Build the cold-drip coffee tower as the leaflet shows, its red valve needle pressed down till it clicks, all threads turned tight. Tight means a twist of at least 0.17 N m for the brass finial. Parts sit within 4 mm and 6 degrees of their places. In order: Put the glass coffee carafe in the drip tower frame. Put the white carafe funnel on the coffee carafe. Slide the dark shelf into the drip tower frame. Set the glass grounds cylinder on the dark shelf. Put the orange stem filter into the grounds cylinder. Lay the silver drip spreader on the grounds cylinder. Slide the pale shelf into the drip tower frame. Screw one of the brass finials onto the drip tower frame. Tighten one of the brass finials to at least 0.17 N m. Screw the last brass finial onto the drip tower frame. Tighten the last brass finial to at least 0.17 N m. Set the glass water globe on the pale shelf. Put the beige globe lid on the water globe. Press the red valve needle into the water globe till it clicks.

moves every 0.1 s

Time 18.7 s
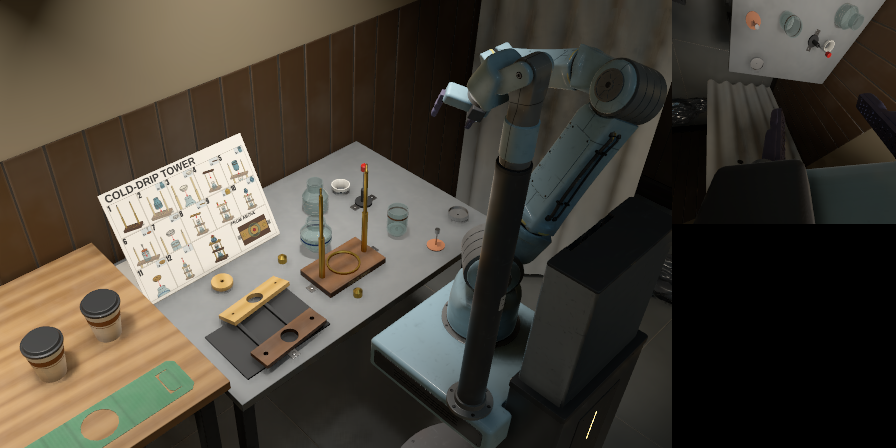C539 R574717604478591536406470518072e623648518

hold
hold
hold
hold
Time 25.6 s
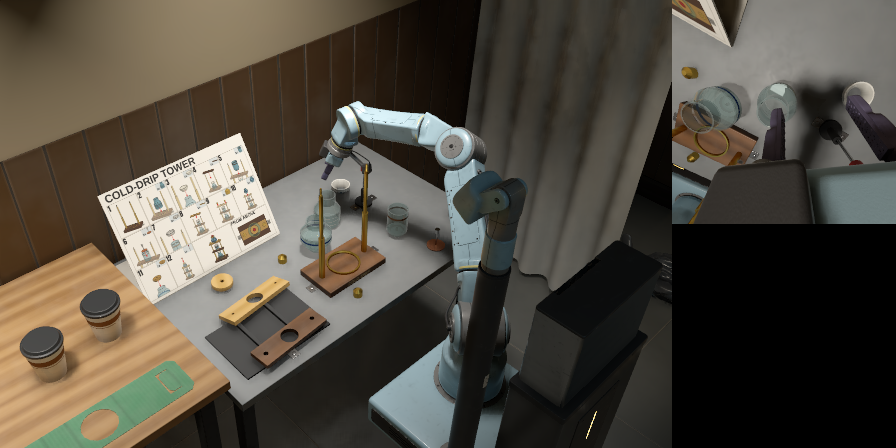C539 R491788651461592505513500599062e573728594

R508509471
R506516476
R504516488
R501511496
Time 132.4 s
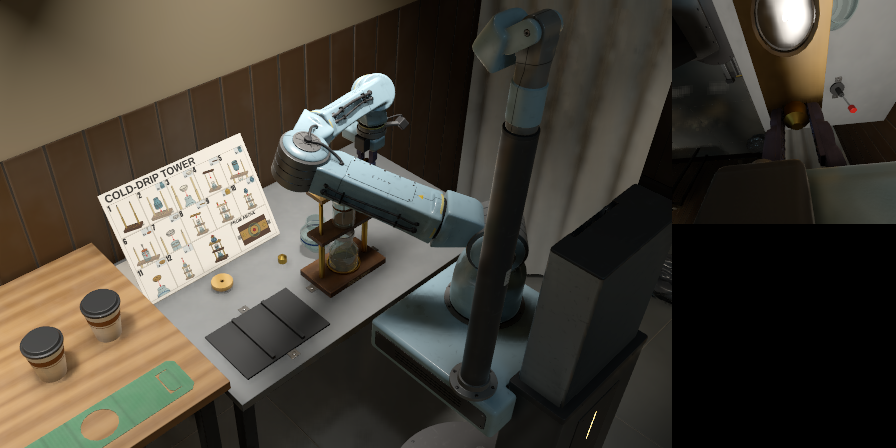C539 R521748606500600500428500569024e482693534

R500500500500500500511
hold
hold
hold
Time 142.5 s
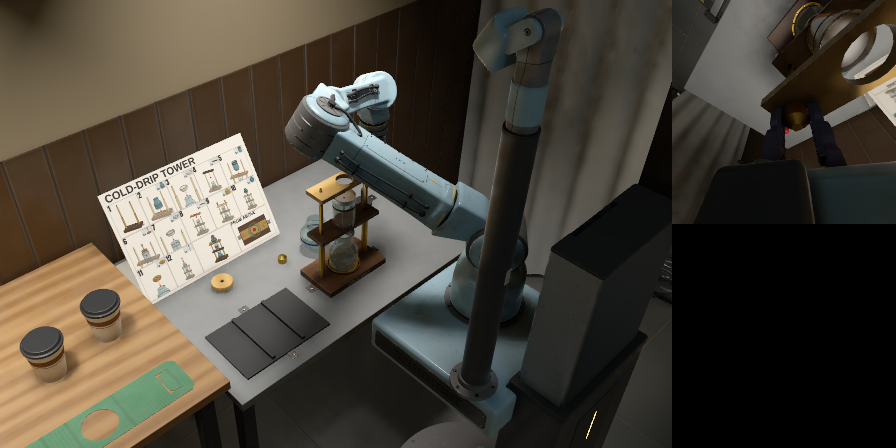C539 R521748608500600500402500481024e490676536

R498500499500507501500
R500500500500499500500
hold
hold
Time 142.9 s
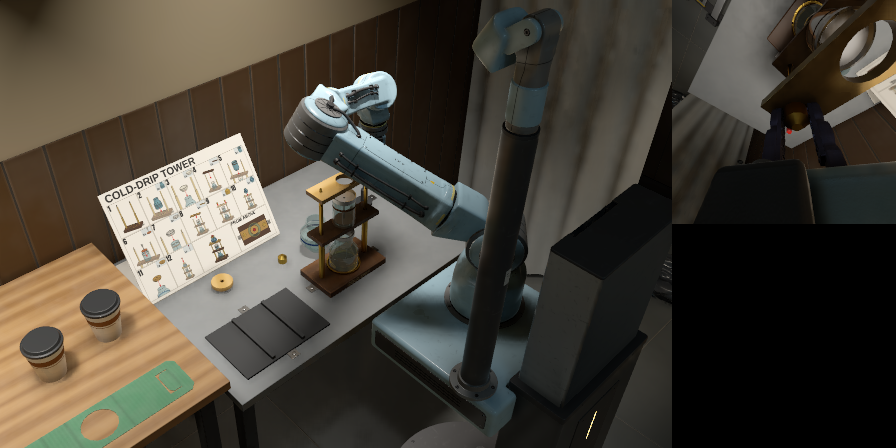C539 R521748608500600500401500484024e490676536

hold
hold
R499500499500505500500
R498500499499510501500
R498500499499509501500
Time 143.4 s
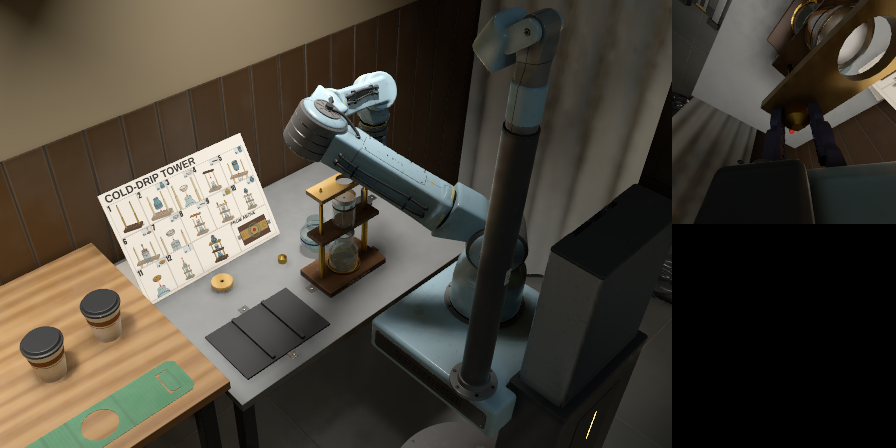C539 R521748608500600500401500490024e490677536

hold
hold
R500500500500500500500
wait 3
R499500500500500500514
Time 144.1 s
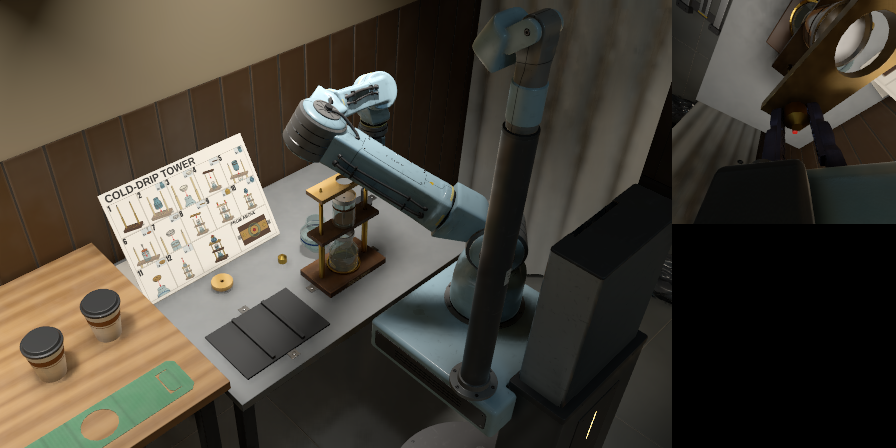C539 R521748608499600500400499493024e489678536

hold
hold
hold
hold
hold
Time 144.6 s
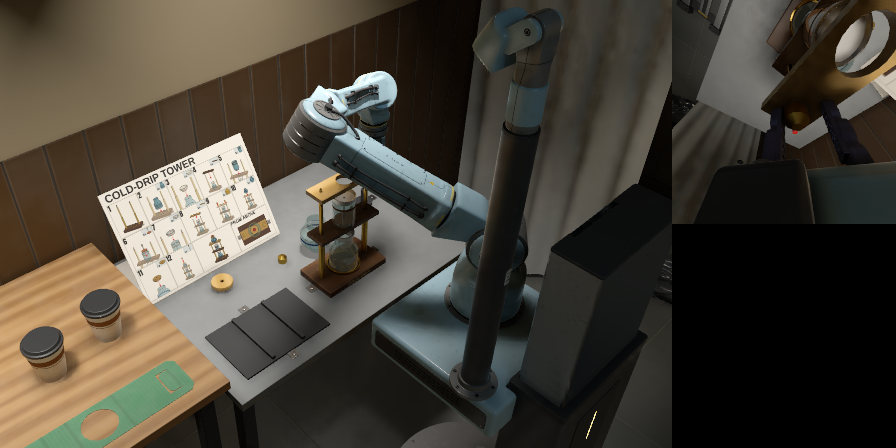C539 R522748608500600500400500493038e489678536

R501494500
R502486501
R502478507
R499475515
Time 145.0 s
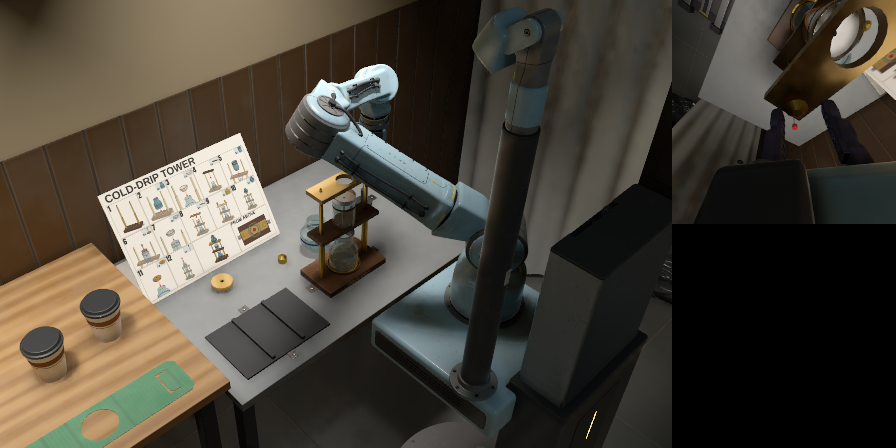C539 R522742609499600500400499493038e491674536

R493481525500495500500
R487491530500488500500
R477510522500478500500
R469526509500469500500
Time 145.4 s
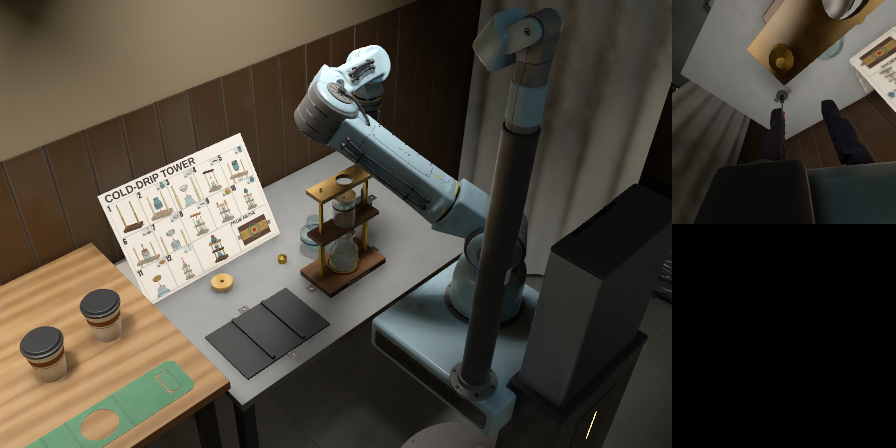C539 R518738619499600500402499480038e495672543

R464532502500464500500
R465532502501464500500
R464533503501464501500
R464534502500464501500
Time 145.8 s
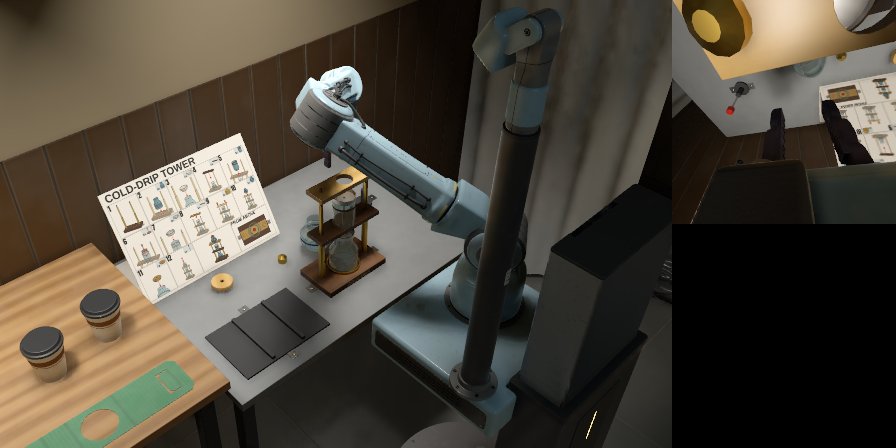C539 R500753621500600500431500428038e492677545

R466533501500464500500
R468533499500464500500
R469534494500465500500e493516502
R472536490500465501500e492517500
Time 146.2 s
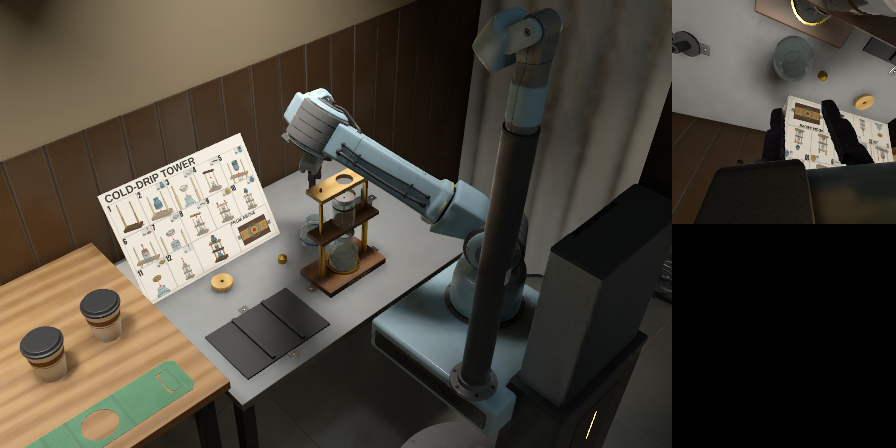C539 R486768621500600500478500402038e490684547

R474537486500464501500e493515499
R474538485500464500500e494514500
R474537485501465500500e494515500
R475537485500465500500
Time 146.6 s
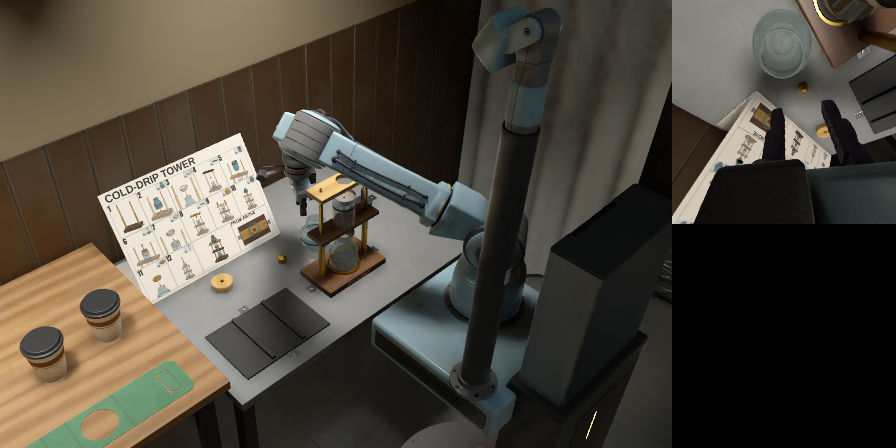C539 R475785614500600500532500405038e487690547

R474538485500464500500
R475538486500464500500
R476536486500465500500
R478533487500469501500
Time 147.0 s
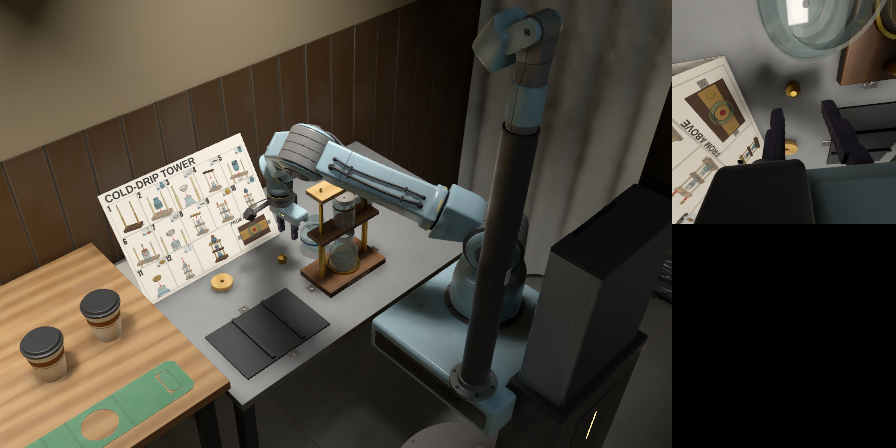C539 R464801608500600500577500436038e485699549

R485527491500480501500
R494519496500491500500
R499510499
hold
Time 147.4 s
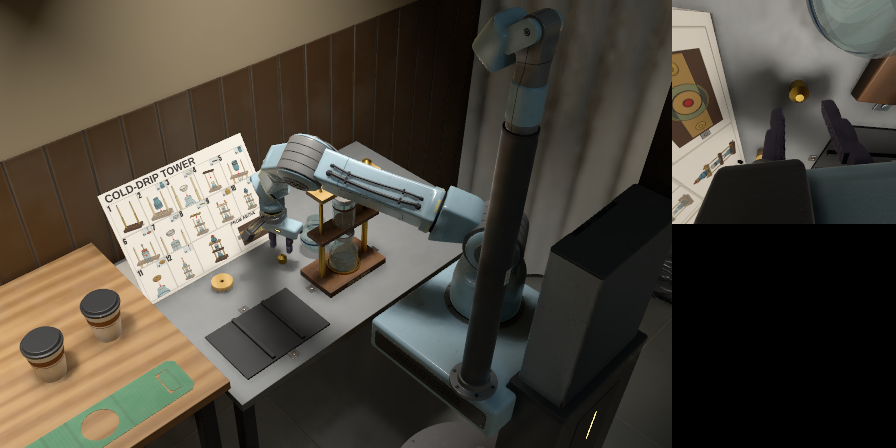C539 R459810606500600500588500452038e484705550

hold
hold
hold
R501506499
R502512499
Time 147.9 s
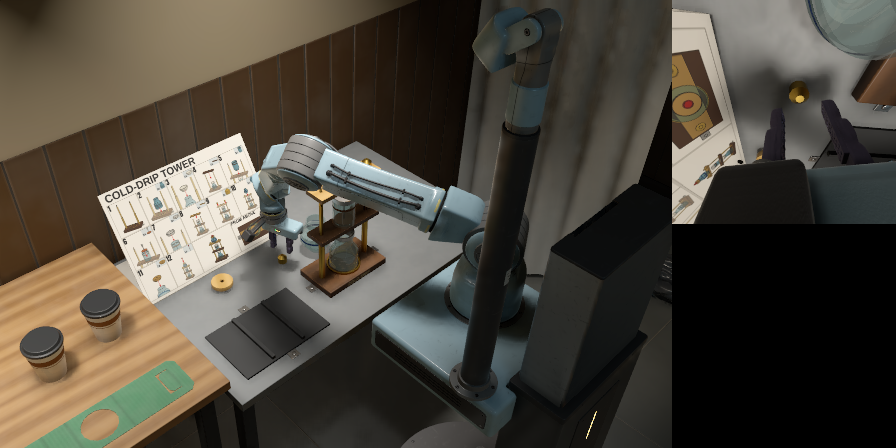C539 R460810606500600500588500452038e484706550

R501518499
R501520500
R502518499
R503512499
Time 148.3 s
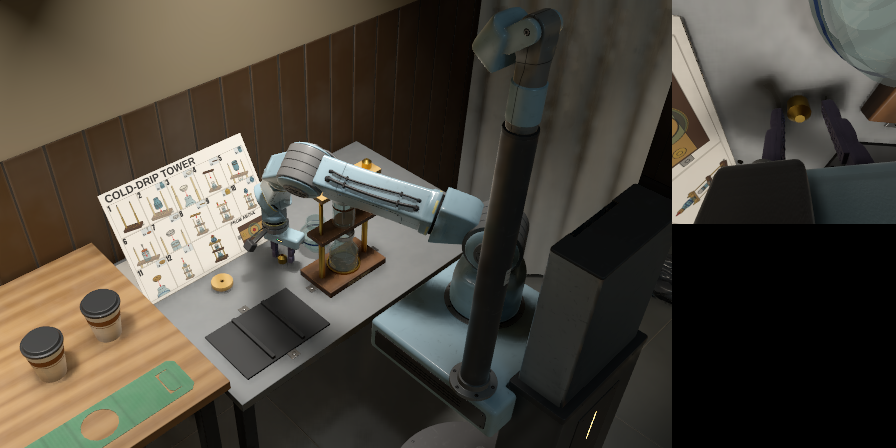C539 R460818605500600500588500452038e484711552

hold
R501502499
hold
hold
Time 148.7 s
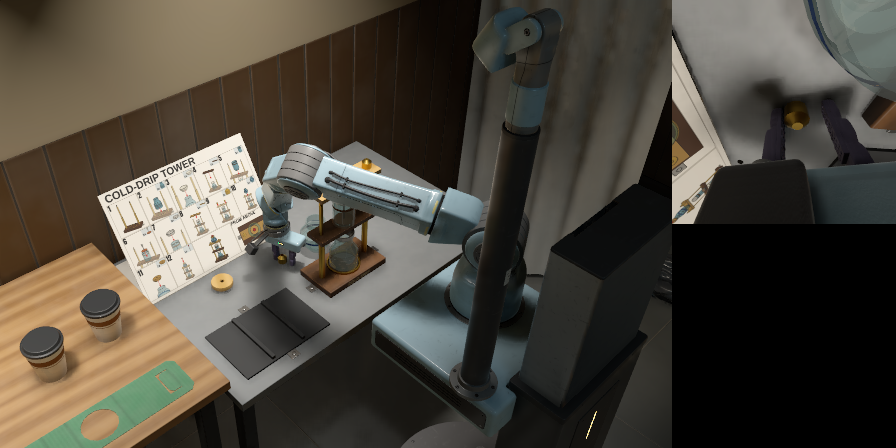C539 R461820605500600500588500452038e484712552

R500499500500499499462
hold
R500500500500500500500
hold
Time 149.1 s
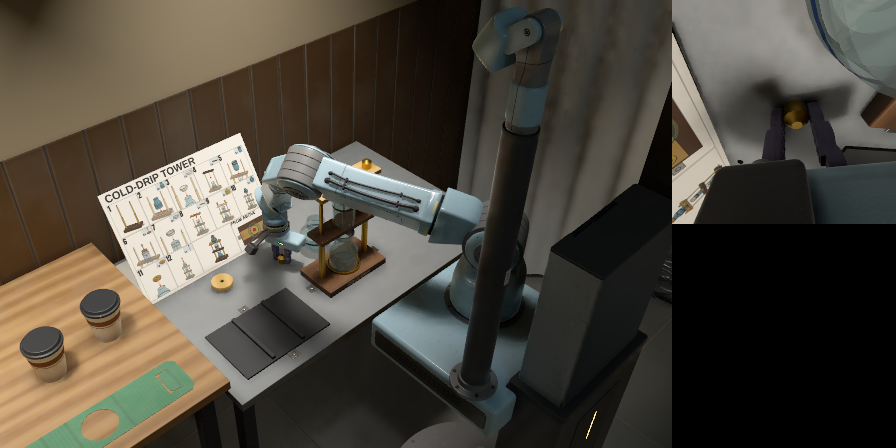C539 R461820605501600500588499453024e483712552

hold
hold
R500499500
R499492499
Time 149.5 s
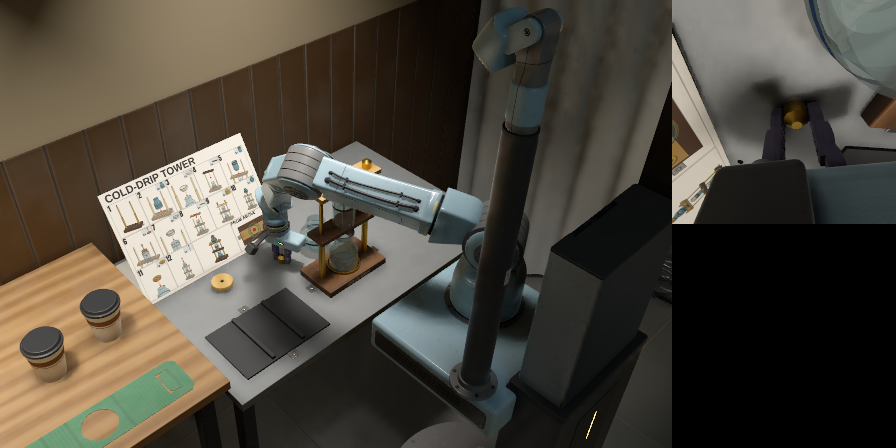C539 R461820605501600500588499452024e483712552

R497484495e498489491
R491479484e496483481
R486475474500497500500e495478475
R489468473500486500500e499469478
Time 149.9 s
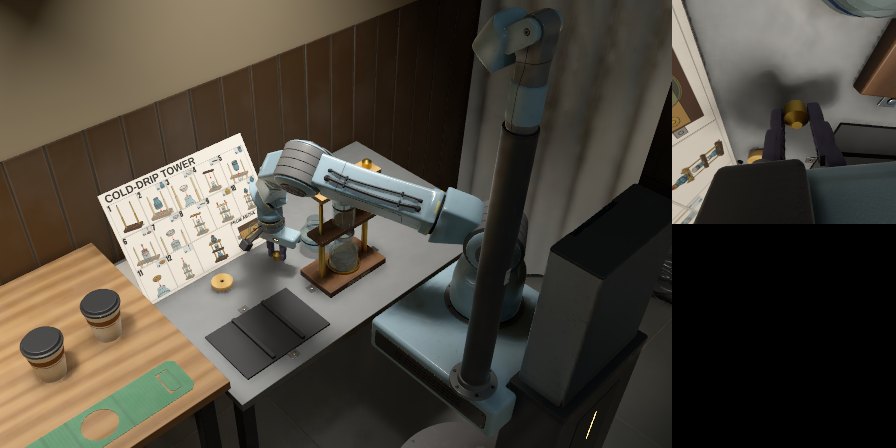C539 R458812598500600500589500454024e482705545

R495463480500473500500e506461486
R500460486500465500500e511458494
R503460489500462500500e514458498
R504461490500461500500
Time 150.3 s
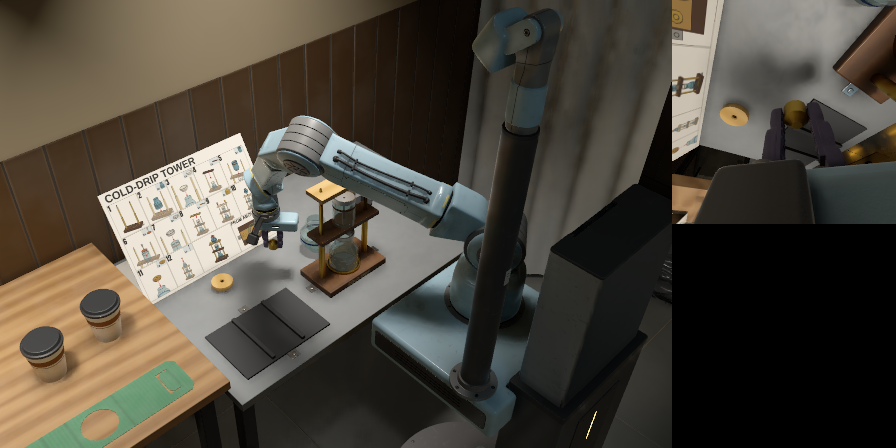C539 R457795591500600500600500500024e486687541

R505461491500461500500
R504461491500461499500
R504461491500462499500
R504462491499462500500
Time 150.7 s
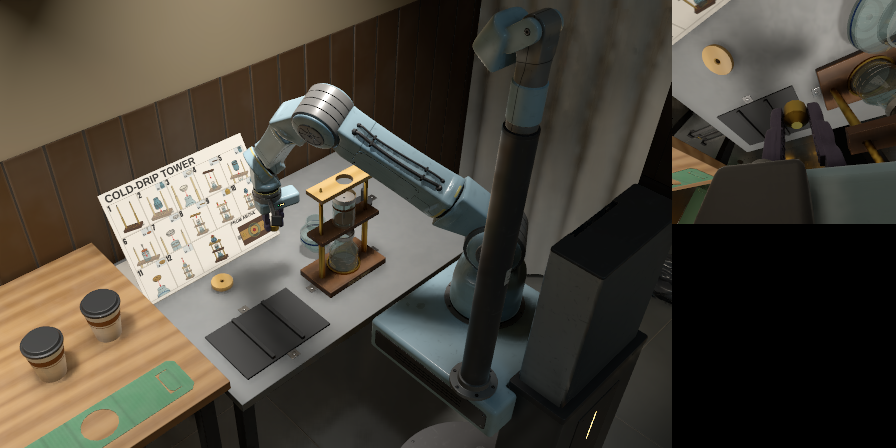C539 R459780588500600501587500550024e495671541

R505461491499461500500
R505461491500462500500
R505462491500462500500
R511464494500461500500e525473499
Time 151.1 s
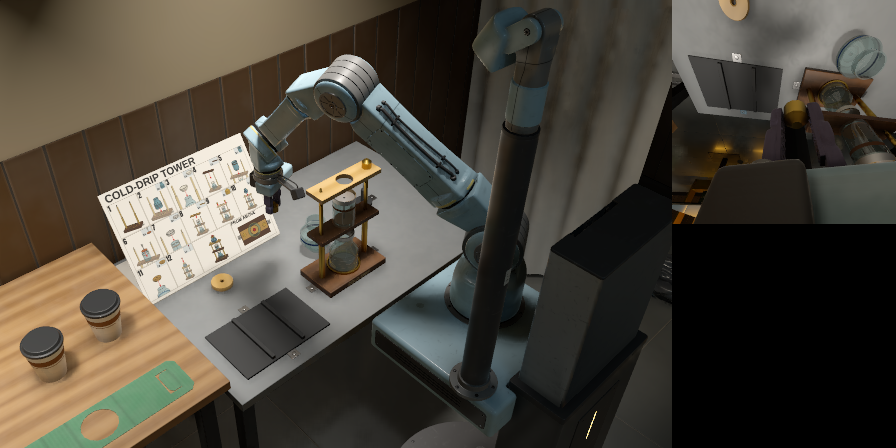C539 R461762583500600500539500592024e506657541

R517466498500461500500
R523470500500461500500
R527473503500462500500
R529473504500461500500
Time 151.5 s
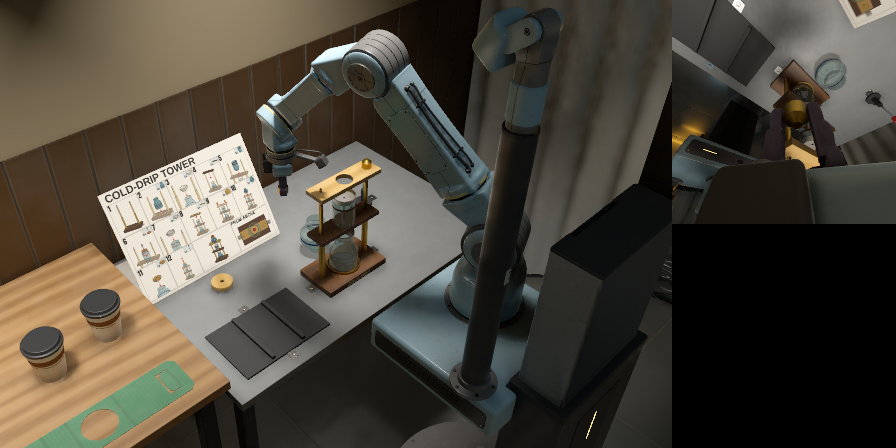C539 R470748583500600500480500598024e519646543

R529473503500461500500
R530478502500461500500
R531484500500462500500
R532495496500462500500
